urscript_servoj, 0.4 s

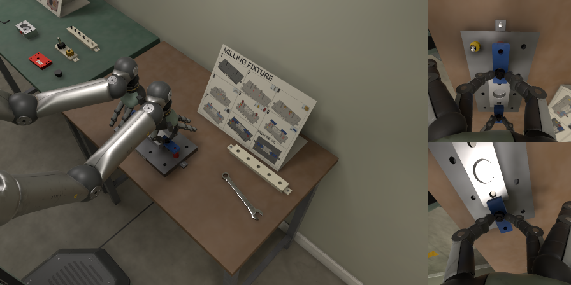R joints 33 -8 -7 66 -20 -100 44, 633 -94 93, 0 0 -100, 97 -25 0, 17, tips 0 -19 145, 23 102 129, 0 16 147, -23 102 130. L joints 38 -11 -24 57 50 -98 153, 630 65 93, 0 -1 -100, 100 -5 0, 16, tips 0 18 145, 23 -102 129, 0 -16 147, -23 -102 129. Torso joints 935. Base. Camera 182 -778 1158, 42 42 -81, 70 -71 0
servoj([0.5774, -0.1468, -0.1146, 1.1452, -0.3427, -1.7423, 0.7685]) # right
rq_move(220) # right
set_thumb([0.000, -0.019, 0.145]) # right
set_index([0.023, 0.102, 0.129]) # right
set_middle([0.000, 0.016, 0.147]) # right
set_ring([-0.023, 0.102, 0.130]) # right
servoj([0.6548, -0.1946, -0.4115, 1.0010, 0.8733, -1.7147, 2.6703]) # left
rq_move(222) # left
set_thumb([0.000, 0.018, 0.145]) # left
set_index([0.023, -0.102, 0.129]) # left
set_middle([0.000, -0.016, 0.147]) # left
set_ring([-0.023, -0.102, 0.129]) # left
set_torso([0.935])
set_base([0.000, 0.000, 0.0000])

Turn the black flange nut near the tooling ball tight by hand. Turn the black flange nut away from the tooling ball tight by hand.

servoj([0.5732, -0.1418, -0.1435, 1.1480, -0.2283, -1.7382, 0.9037]) # right
rq_move(253) # right
set_thumb([0.000, -0.014, 0.143]) # right
set_index([0.023, 0.095, 0.136]) # right
set_middle([0.000, 0.008, 0.144]) # right
set_ring([-0.023, 0.094, 0.137]) # right
servoj([0.6380, -0.1861, -0.4007, 1.0288, 0.7754, -1.7191, 2.5312]) # left
rq_move(255) # left
set_thumb([0.000, 0.012, 0.143]) # left
set_index([0.023, -0.093, 0.137]) # left
set_middle([0.000, -0.008, 0.144]) # left
set_ring([-0.023, -0.093, 0.138]) # left
set_base([0.000, 0.000, -0.0004])
